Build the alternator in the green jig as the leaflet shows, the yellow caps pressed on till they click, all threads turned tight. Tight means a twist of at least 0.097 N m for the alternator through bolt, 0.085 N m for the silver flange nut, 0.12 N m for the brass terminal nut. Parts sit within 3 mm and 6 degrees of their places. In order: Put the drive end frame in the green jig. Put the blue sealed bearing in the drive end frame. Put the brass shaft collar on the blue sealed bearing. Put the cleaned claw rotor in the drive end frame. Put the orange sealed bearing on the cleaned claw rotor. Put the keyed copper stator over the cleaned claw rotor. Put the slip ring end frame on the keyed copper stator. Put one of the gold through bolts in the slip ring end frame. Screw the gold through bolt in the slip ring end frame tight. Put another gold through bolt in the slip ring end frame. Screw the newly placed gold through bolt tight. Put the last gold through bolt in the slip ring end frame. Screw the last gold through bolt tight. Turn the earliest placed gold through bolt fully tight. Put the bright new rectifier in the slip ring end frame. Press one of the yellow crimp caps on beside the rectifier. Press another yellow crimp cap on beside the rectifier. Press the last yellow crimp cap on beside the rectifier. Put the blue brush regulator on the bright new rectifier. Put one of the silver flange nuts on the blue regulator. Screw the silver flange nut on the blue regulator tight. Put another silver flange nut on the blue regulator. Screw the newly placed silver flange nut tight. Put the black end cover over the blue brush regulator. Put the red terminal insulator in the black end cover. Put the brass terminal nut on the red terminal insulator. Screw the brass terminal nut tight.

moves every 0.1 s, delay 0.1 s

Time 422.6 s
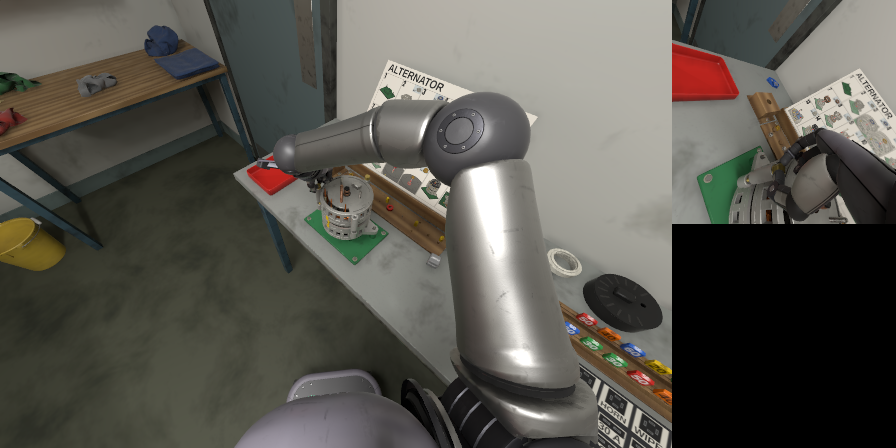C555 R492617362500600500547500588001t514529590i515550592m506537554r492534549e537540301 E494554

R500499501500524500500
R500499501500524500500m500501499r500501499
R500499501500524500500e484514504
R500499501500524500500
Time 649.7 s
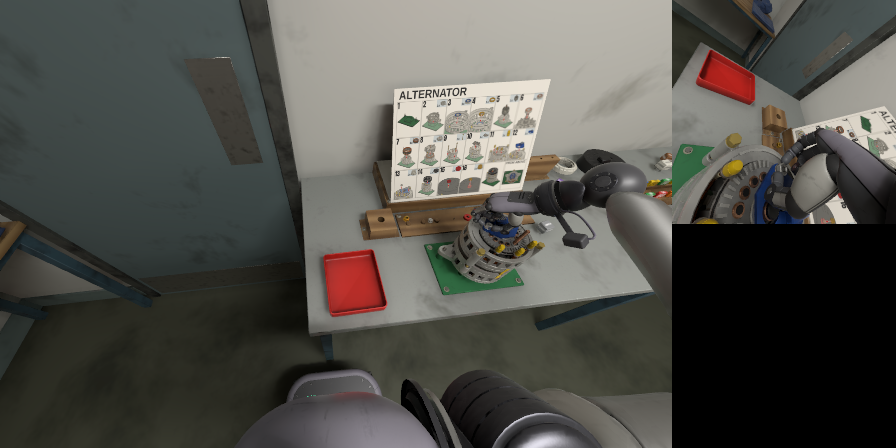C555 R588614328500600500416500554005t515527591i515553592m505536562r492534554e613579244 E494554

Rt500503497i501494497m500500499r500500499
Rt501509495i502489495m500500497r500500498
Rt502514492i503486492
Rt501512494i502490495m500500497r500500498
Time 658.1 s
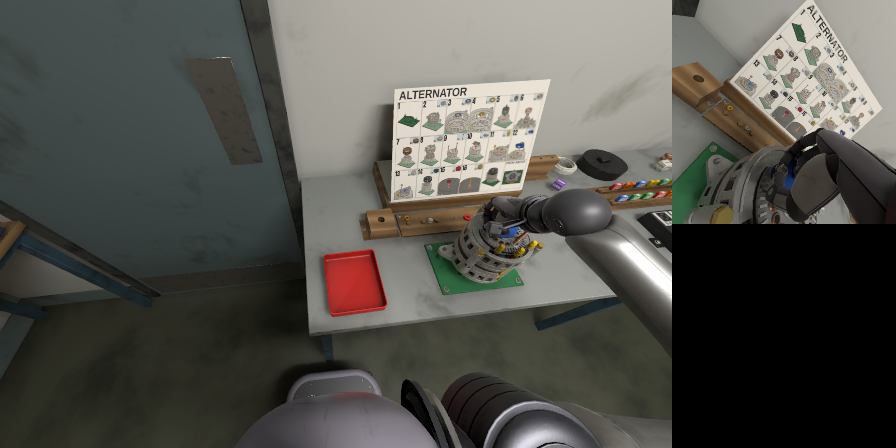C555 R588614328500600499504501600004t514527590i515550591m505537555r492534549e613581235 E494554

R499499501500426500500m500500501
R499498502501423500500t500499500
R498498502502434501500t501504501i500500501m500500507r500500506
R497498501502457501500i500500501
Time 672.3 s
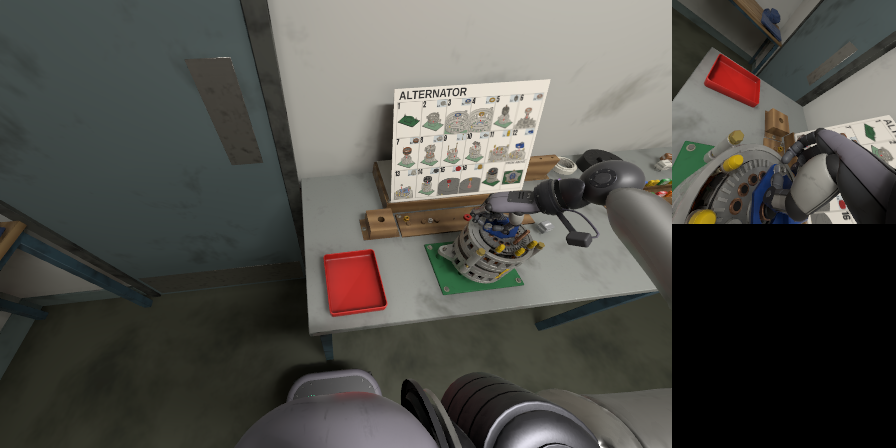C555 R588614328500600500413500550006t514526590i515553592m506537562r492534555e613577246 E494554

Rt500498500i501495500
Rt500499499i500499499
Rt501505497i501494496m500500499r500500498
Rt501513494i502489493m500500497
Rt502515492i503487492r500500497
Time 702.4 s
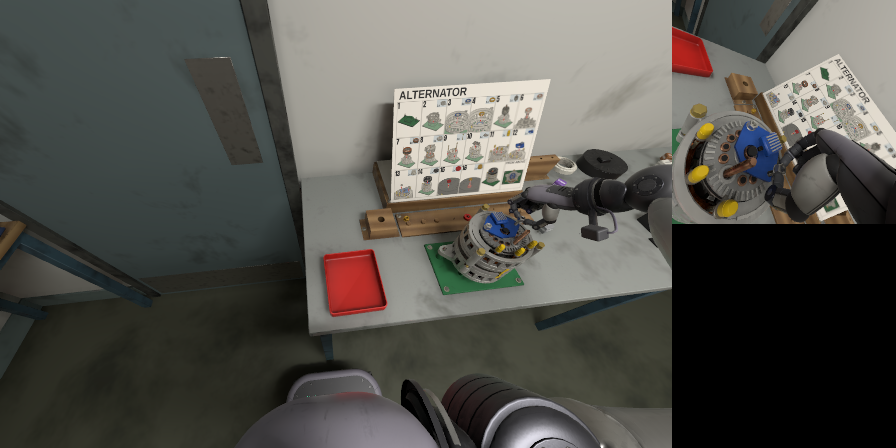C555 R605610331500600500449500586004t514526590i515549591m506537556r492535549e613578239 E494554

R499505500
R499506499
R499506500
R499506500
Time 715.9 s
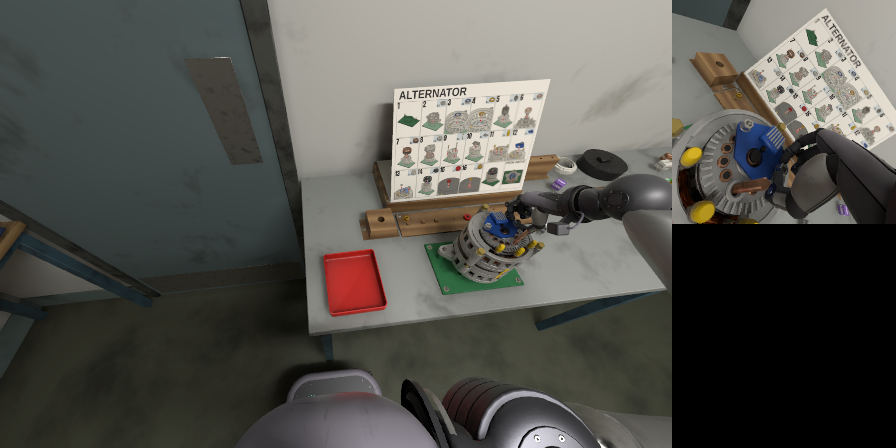C555 R605614330501600495477505597004t515528591i515552592m505536562r492534555e613577237 E494554

R499499501500499500500t501511493i502489493m500500497r500500498
Rt502516490i503486491
Rt501514492i502488493m500500497r500500497
R499499500500503500500m500500497
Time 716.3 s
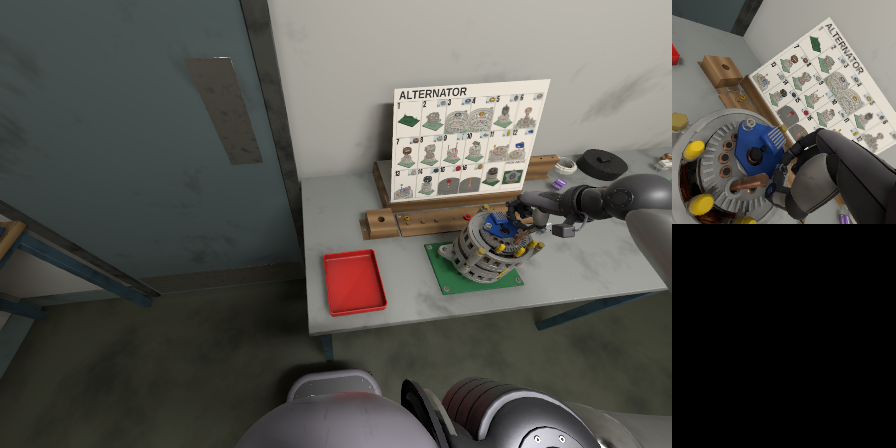C555 R605614330501600495474505596003t515528590i515550591m505536560r492534554e613577237 E494554

R498499500499521500500t501512493i500489494r500500498
R497499499499544500500t502515491i496489493m500500497r500500498
R497499499499563499500r500500498
R499500500500574500500i500487492m500500497r500500498
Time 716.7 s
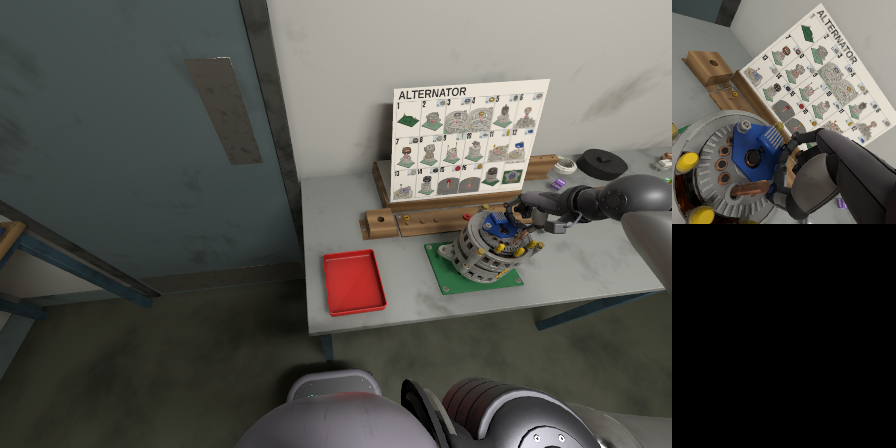C555 R605614330500600494491506599002t514528590i518550591m505536557r492534551e613577236 E494554

R500500500501578500500r500500498
R499499500502577499500t502512493i502488493
R499499500502540499500t501505497i499495497m500500501r500501500
R499499500501492499500t500499500i499500500r500500501
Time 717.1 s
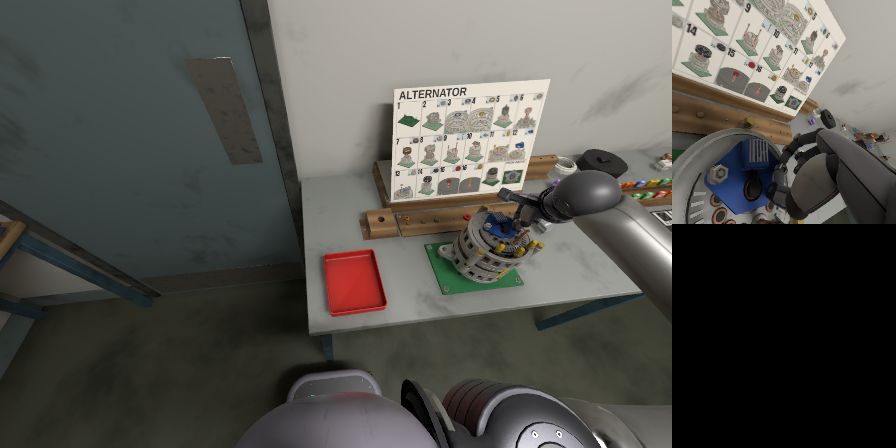C555 R605614330495600495567506574002t515529590i518550591m505536554r492534549e613576242 E494554

R499499500500450500500t500498500i499502500
R499499499499430500500t500497500i499504500
R499500500500424499500t500497500i499504500
R499499501501424500500t500501500i499499500m500500505r500500504
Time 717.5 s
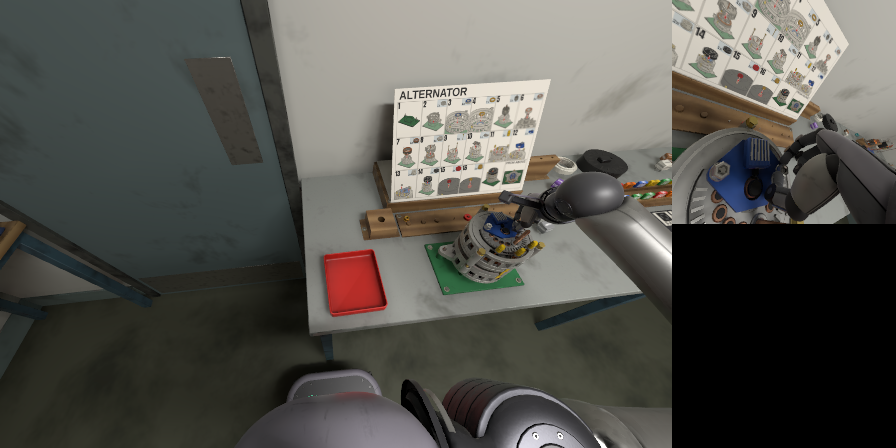C555 R605614330497600494546507588005t515527590i516552591m505536555r492534550e613576239 E494554

R499499502502440500500t500505500i500496500m500500507r500500506
R500498502502463500500t500505500
Rt500499500i500495500
Ri500495500
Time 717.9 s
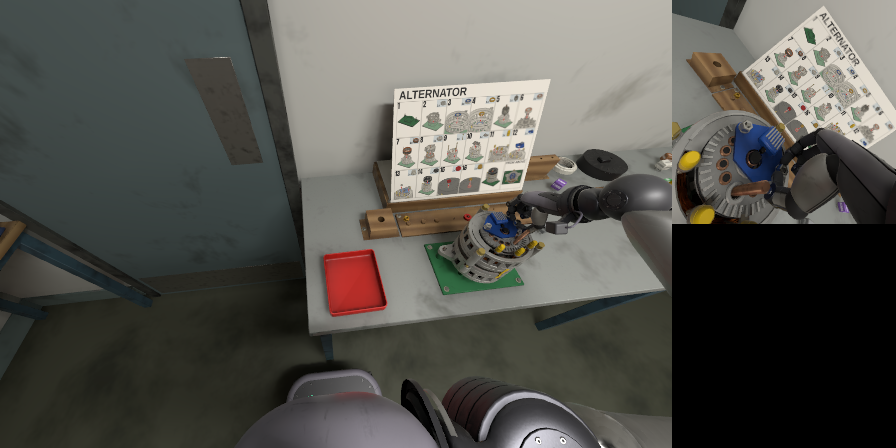C555 R605614330501600495478505597003t515527591i515550591m505536561r492534555e613578237 E494554

Rt500504497i501496498
Rt501511495i502492495m500500498r500500498
Rt500510495i501494495m500500497
R499499499500501500500t500508497i501495497r500500497
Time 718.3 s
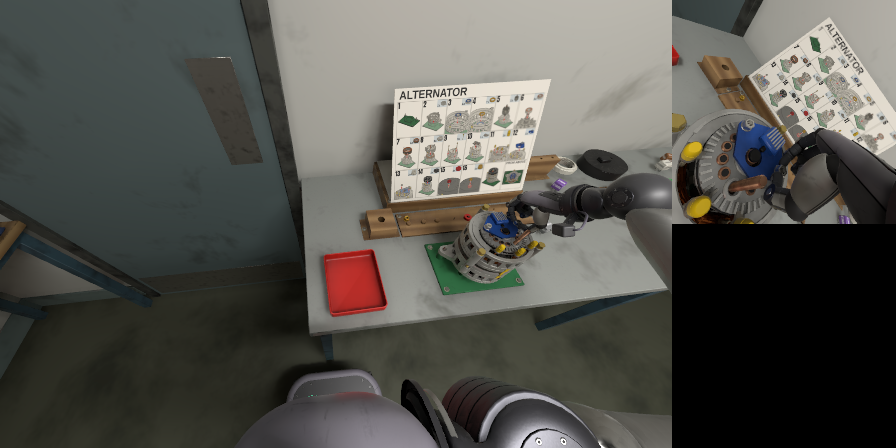C555 R605614330501600495474505596003t515527590i516549592m505536562r492534555e613577237 E494554

R499500499500517500500m500500497
R499500499499540500500i501494496m500500497r500500498
R499500499499561500500r500500498
R499500499500572500500i501493496m500500497r500500498
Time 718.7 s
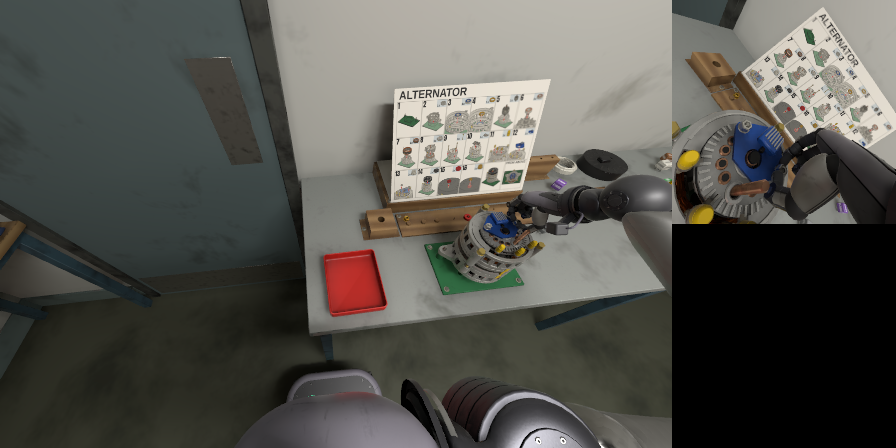C555 R605614330500600495488505599003t515528590i516550592m505536558r492534552e613577236 E494554

R499499500501577499500t500508496i502491495r500500498
R499499499501579499500t500509496i502490495m500500498r500500498
R499499500502550499500t500504498i501495498m500500499r500500499
R499499500501502499500t501500500i499500500m500500501r500500501
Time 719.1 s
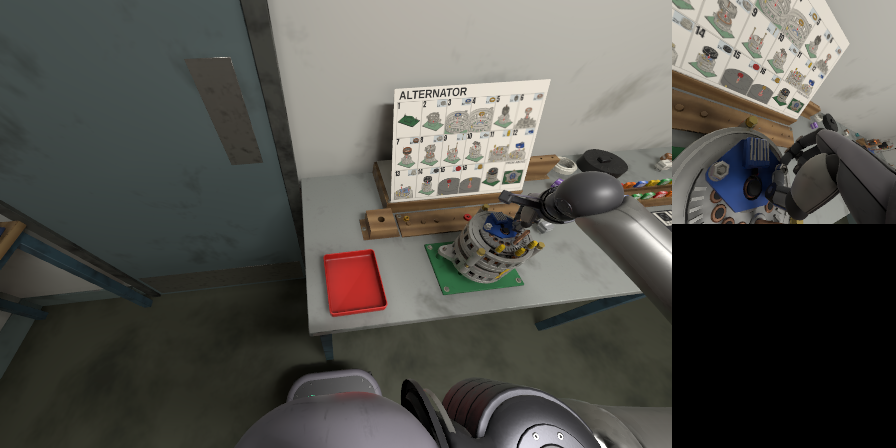C555 R605614330496600495564506577003t515528590i516550591m505537555r492534550e613576241 E494554

R499499500500457500500t501498500i500502500m500500502
R499499499499432500500t500497500i499504500
R499499500500424500500t500497500
R499499501501423500500
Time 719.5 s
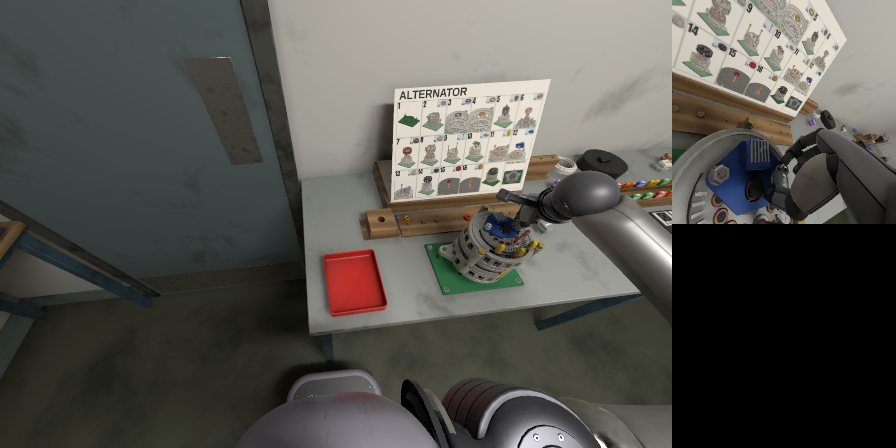C555 R605614330497600494550507586005t515526590i515552591m505536556r492534551e613577239 E494554

R499498502502436500500t500505500i501496500m500500506r500500505
R499498502502459500500t499505500
hold
Rt499498500i500495501
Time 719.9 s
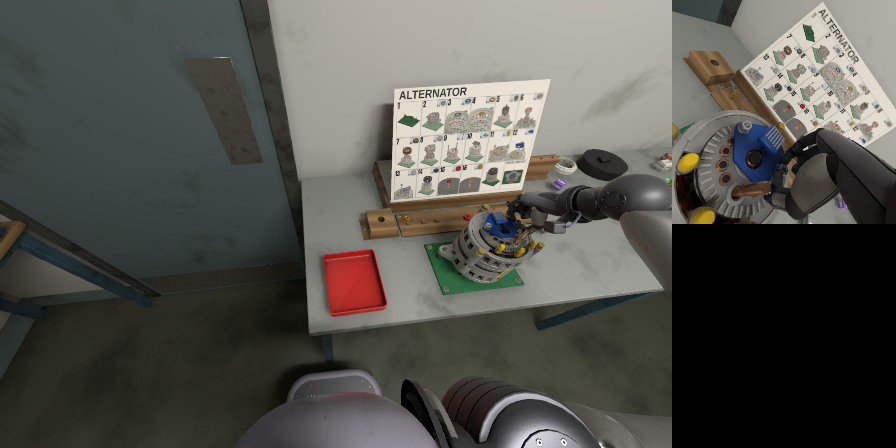C555 R605614330501600494479506598004t515527591i515551591m505536561r492534554e613578237 E494554

Ri499500500
Rt501505497i501495497m500500499r500500499
Rt501512493i502490493m500500497r500500497
Rt502516491i503487491
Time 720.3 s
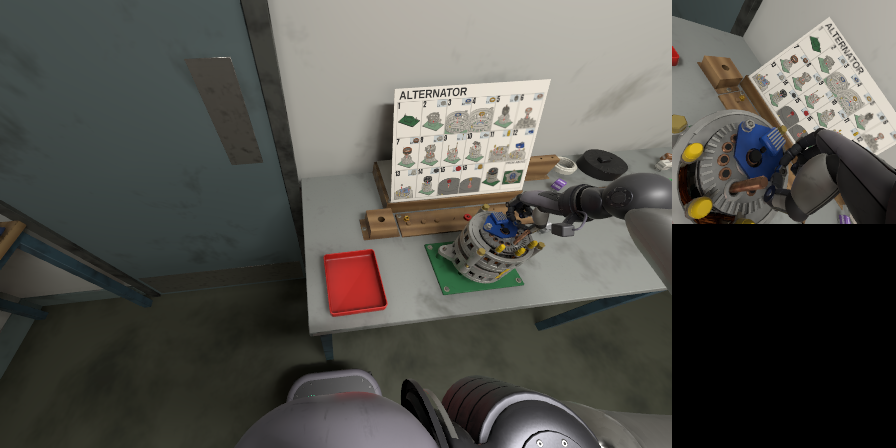C555 R605614330501600495474505596004t515526591i515549592m505536562r492534555e613578237 E494554

R500500499500512500500m500500497
R500500499500535500500t501512494i502489494m500500497r500500498
R500500499500557500500t500507497i501493497r500500498
R499500499500571500500t500508496i502492496m500500497r500500498
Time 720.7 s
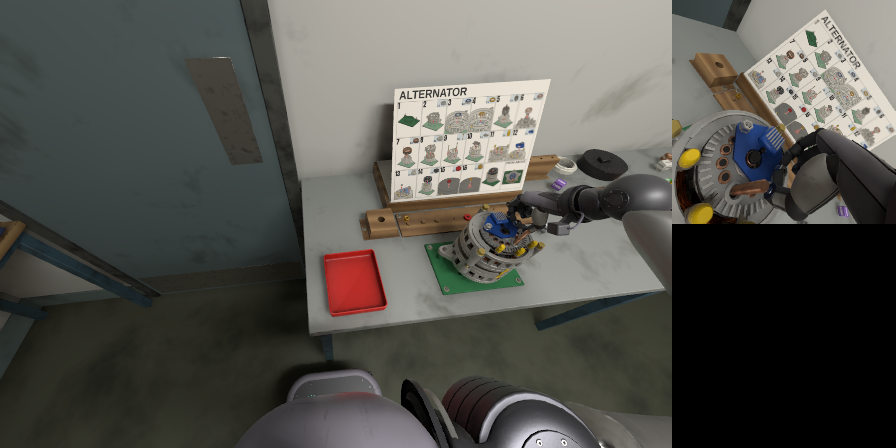C555 R605614330501600495485505599003t515527590i515549591m505537558r492534552e613578236 E494554

R499500498501577500500t500510495i502491495r500500498
R499500499501579499500t500511495i502489494m500500497r500500498
R499499499501558499500t501506498i501493497m500500499r500500499
R499499499501512499500t501500500i500499500m500500501r500500501
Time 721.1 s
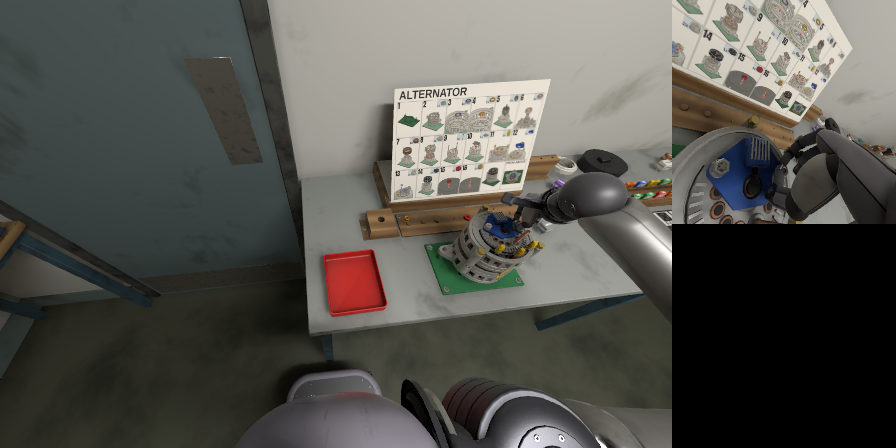C555 R605614330496600495560506579003t515528590i516550591m505537555r492534550e613576241 E494554

R499500499500466500500t501498500i500501500m500500502e501500479
R499500499500436500500t500497500i499503500
R499499499500425500500t499496500i499504500
R499498500501423500500t500497500
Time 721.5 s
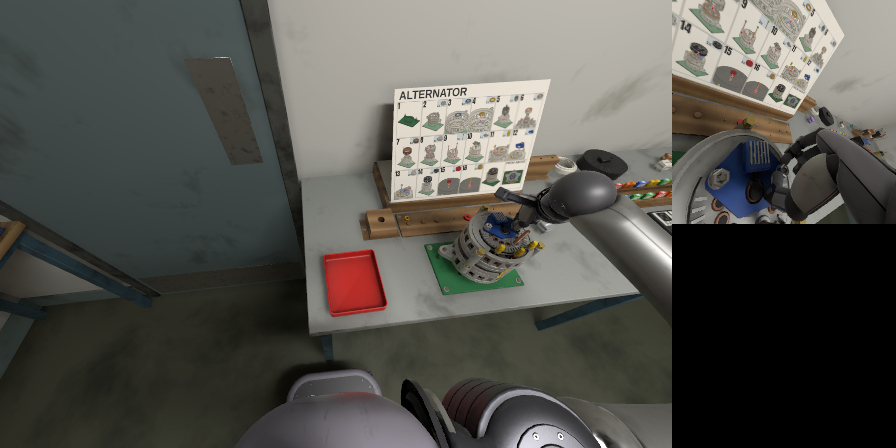C555 R605614330497600494553507584005t515526590i515551592m505537556r492534551e613576239 E494554

R499498502502432500500t500499500
R499498502503454500500
Ri500501500m500500503r500500502
Rm500500504r500500503
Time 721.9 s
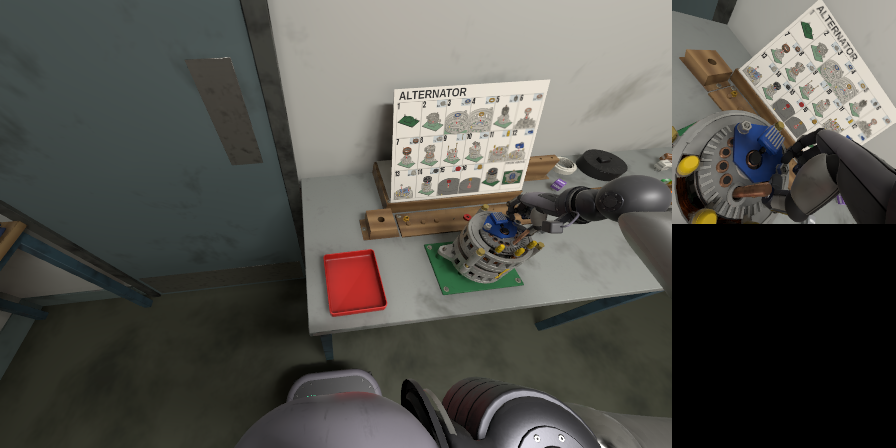C555 R605614330501600494481506598009t515524590i515554592m505537556r492534551e613577237 E494554

R499499500m500500505r500500504
hold
R499500500499501500500
R500500500499515500500
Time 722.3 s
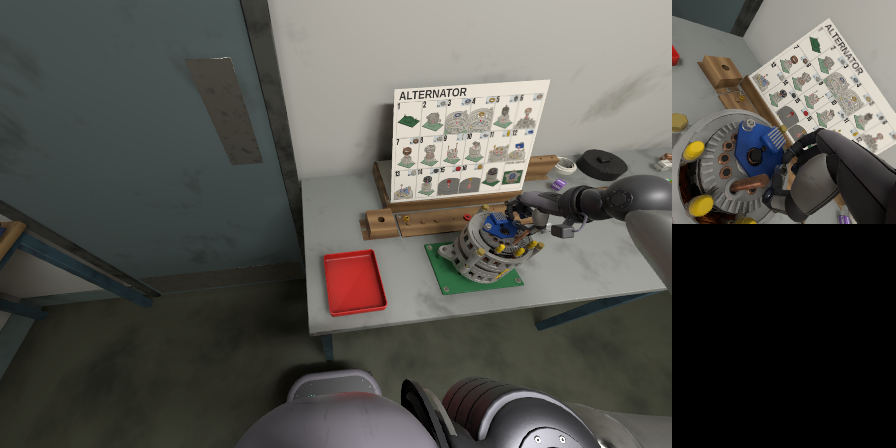C555 R605614330501600496474504596009t515524590i515554592m505536561r492534555e613577237 E494554

R500499500499534499500m500500501
R500499500500550499500
R499498500500557499500t500502500i500497500
R499498500501545500500t500505500i501495500
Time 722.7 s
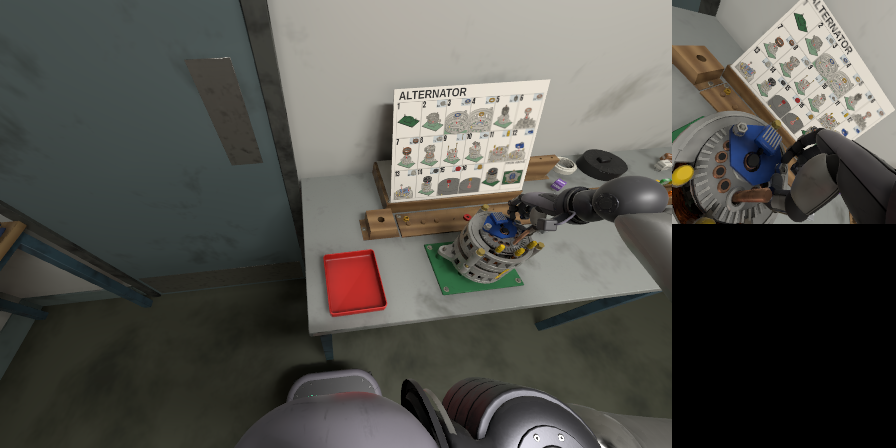C555 R605614330500600494501506600009t515524590i515555592m505536562r492534555e613577236 E494554

R499498501501528500500
R500499501i501495500
Rt500497500i500495500
Rt500500499i500498499
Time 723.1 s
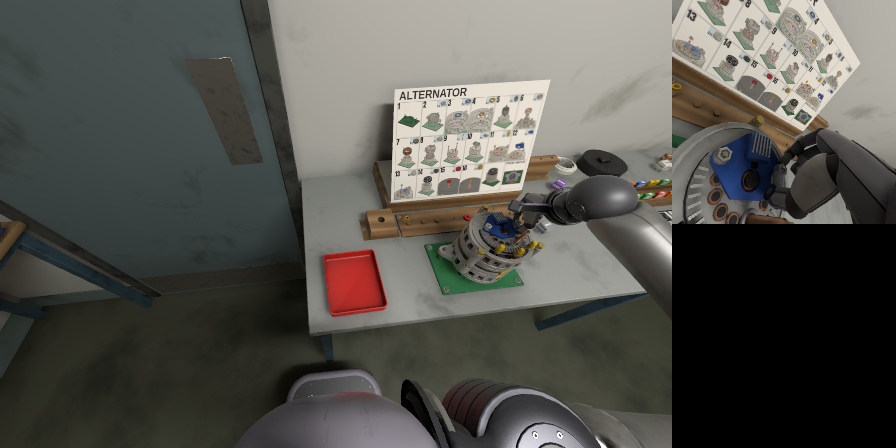C555 R605614330498600495540505592004t515527591i516550592m505536562r492534555e613576237 E494554

Rt501507496i501493495m500500498r500500499
Rt501514493i502489492m500500497r500500497
R499499499500501500500t502516492i503487491
R498499499500514500500t501513494i502488493m500500497
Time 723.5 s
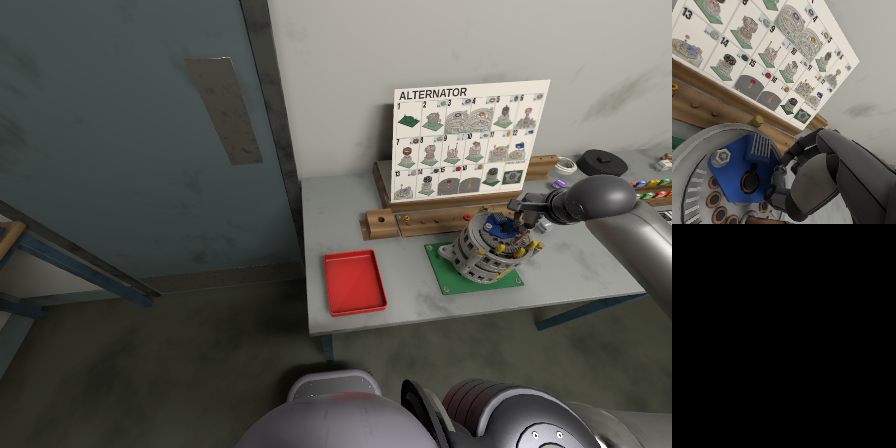C555 R605614330498600495541506591003t515526590i516548592m506536561r492534554e613576238 E494554

R498499500500532500500t500508497i499492496m500500497r500500498
R499499499500547500500t501509496r500500498
R499499499501552499500m500500498
R499500499500523499500t501504498i501496498m500500501r500500501
